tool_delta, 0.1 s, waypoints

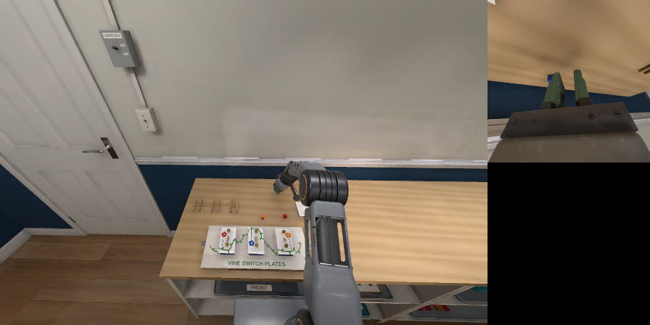R 193 660 626, -22 94 24, -81 -4 -59, 19. Base. Camera 731, 0 60 80, 100 0 0

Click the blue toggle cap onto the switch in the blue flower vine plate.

R467467519500498499500 B500500500
